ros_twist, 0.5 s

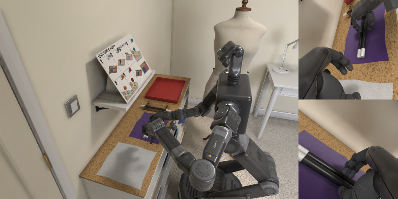R 479 16 26, 47 -1 -88, 88 -2 47, 23, tips 15 28 124, 24 66 125, 7 66 125, -10 40 65, -21 40 58. L 421 260 135, 17 0 -98, -49 86 -9, 44, tips 15 -17 124, 24 -76 126, 6 -76 125, -10 -40 67, -22 -39 59. Base. Camera 124 1058 961, 29 -79 -55, -94 -33 -3

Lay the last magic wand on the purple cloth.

right_twist: {linear: {x: -0.007, y: -0.047, z: 0.109}, angular: {x: -0.02, y: 0.01, z: 0.32}}
right_gripper: {position: 0.023}
right_thumb: {thumb_x: 0.000, thumb_y: 0.003, thumb_z: 0.000}
right_index: {index_x: 0.000, index_y: 0.000, index_z: 0.000}
right_middle: {middle_x: 0.000, middle_y: 0.000, middle_z: 0.000}
right_ring: {ring_x: 0.000, ring_y: 0.000, ring_z: 0.000}
right_little: {little_x: 0.000, little_y: 0.000, little_z: 0.000}
left_twist: {linear: {x: 0.000, y: 0.000, z: 0.000}, angular: {x: 0.00, y: 0.00, z: 0.00}}
left_gripper: {position: 0.044}
left_thumb: {thumb_x: 0.000, thumb_y: 0.000, thumb_z: 0.000}
left_index: {index_x: 0.000, index_y: 0.000, index_z: 0.000}
left_middle: {middle_x: 0.000, middle_y: 0.000, middle_z: 0.000}
left_ring: {ring_x: 0.000, ring_y: 0.000, ring_z: 0.000}
left_little: {little_x: 0.000, little_y: 0.000, little_z: 0.000}
cmd_vel: {linear: {x: 0.000, y: 0.000}, angular: {z: 0.000}}
